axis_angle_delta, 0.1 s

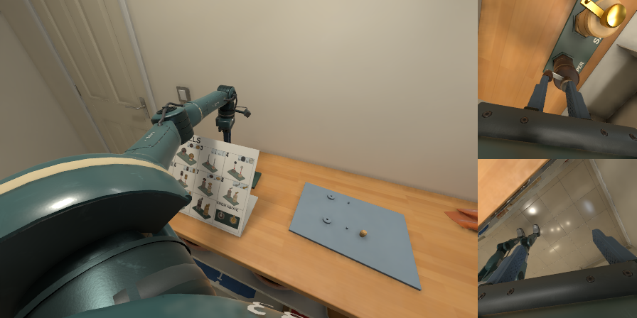R 387 -548 1253, 0 0 -100, 0 -100 0, 110. L 510 589 1039, -2 -1 -100, -80 -60 2, 30. Base. Head 47 37. Camera 86 60 1445, 55 59 -60, 73 -68 0

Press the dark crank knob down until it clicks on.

right position: 0.2 0.3 0.1; rotation: -0.75 0.66 0.05 0.2
left position: -0.2 0.0 -1.6; rotation: -0.31 0.95 -0.04 1.5; gripper: 2.9
base: 0.0 0.0 0.0
head: -0.1 0.0
